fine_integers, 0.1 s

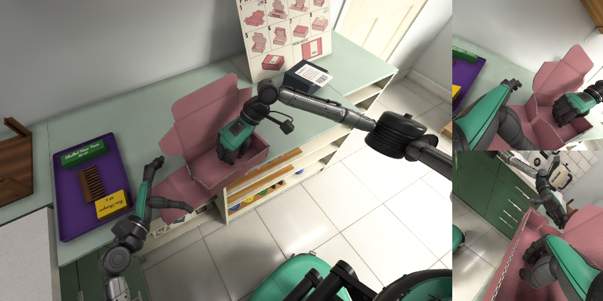R 553 -30 917, -1 0 -100, 7 100 0, 16, tips 15 31 124, 21 62 125, 4 62 125, -12 63 122, -27 65 110. L 569 149 956, -3 -94 -35, -100 6 -8, 96, tips 15 36 106, 21 -130 107, 4 -131 108, -13 -131 105, -31 -125 83. Base. Camera 291 185 1464, 46 -32 -83, -60 -80 -3
55267,-2959,91748,-1111,-31295,-63,1647,1521,3071,12420,2096,6228,12531,391,6209,12531,-1222,6307,12177,-2713,6530,10952,56885,14927,95574,13890,-15541,10495,9600,1532,3630,10603,2139,-12955,10729,375,-13059,10822,-1282,-13096,10461,-3064,-12490,8325,0,0,0

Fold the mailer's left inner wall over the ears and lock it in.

55284,-2967,90619,-1106,-31254,-29,1712,1488,3063,12435,2094,6221,12530,391,6320,12496,-1221,6257,12126,-2717,6541,10950,56962,17832,96080,14028,-17548,9219,9600,1545,3612,10606,2133,-13013,10692,381,-13065,10817,-1289,-13099,10462,-3014,-12543,8310,-6,0,-1
